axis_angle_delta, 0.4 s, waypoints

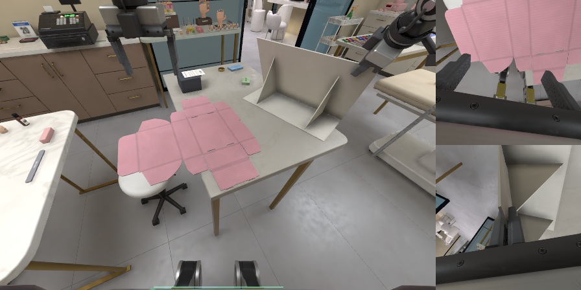R 588 -423 243, 55 -14 -83, -59 64 -50, 3. L 516 168 275, 0 0 -100, 0 -100 0, 110. Base. Head 0 49. Camera 118 0 435, 66 0 -75, 0 -100 0

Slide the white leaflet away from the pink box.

right position: 0.0 0.1 0.1; rotation: 0.37 -0.92 -0.11 0.5; gripper: 4.3
left position: 0.0 0.0 0.0; gripper: 6.0
base: -0.1 0.0 0.0
head: -0.1 -0.3
